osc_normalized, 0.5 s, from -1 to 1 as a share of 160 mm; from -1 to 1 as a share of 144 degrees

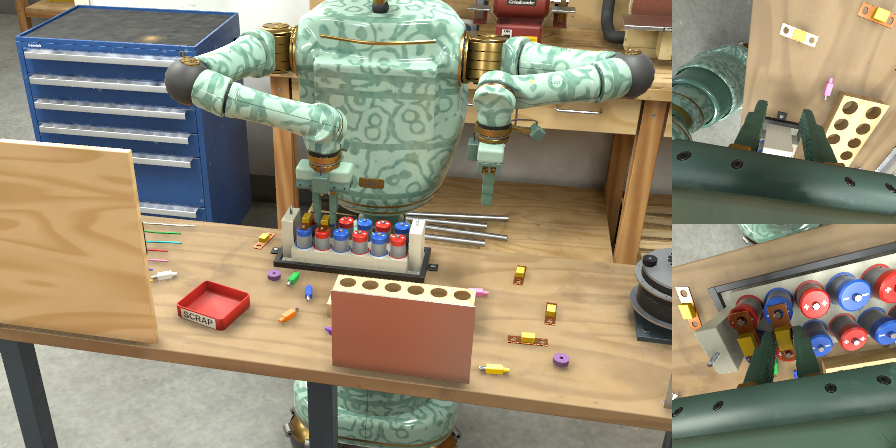R 364 -60 99, -1 0 -100, -1 100 0, 21. L 348 270 176, 0 0 -100, 100 0 0, 38. Base. Camera 1828 294 917, -85 -19 -49, -21 98 -1

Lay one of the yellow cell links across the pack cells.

[-0.001, -0.018, 0.185, 0.000, 0.000, 0.000, 0.62, 0.000, 0.000, 0.000, 0.000, 0.000, 0.000, 0.31, 0.000, 0.000, 0.000]
